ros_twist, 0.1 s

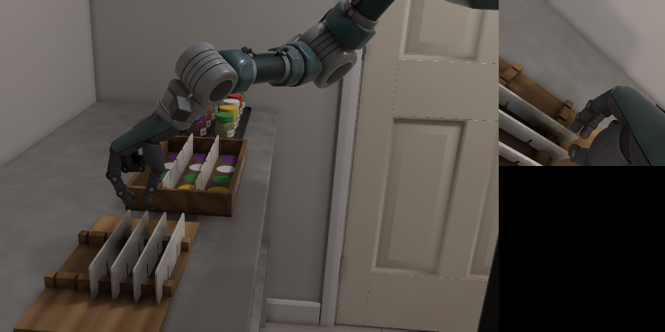R 530 6 97, 2 -1 -100, 100 3 2, 13, tips 15 33 124, 24 61 126, 6 61 126, -10 40 66, -22 39 59. Base. Camera 283 761 446, 9 -93 -36, -99 -10 3

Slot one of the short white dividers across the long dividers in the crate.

twist: {linear: {x: 0.046, y: 0.208, z: 0.000}, angular: {x: 0.00, y: 0.00, z: 0.00}}
gripper: {position: 0.013}
thumb: {thumb_x: 0.000, thumb_y: 0.000, thumb_z: 0.000}
index: {index_x: 0.000, index_y: 0.000, index_z: 0.000}
middle: {middle_x: 0.000, middle_y: 0.000, middle_z: 0.000}
ring: {ring_x: 0.000, ring_y: 0.000, ring_z: 0.000}
little: {little_x: 0.000, little_y: 0.000, little_z: 0.000}
cmd_vel: {linear: {x: 0.000, y: 0.000}, angular: {z: 0.00}}
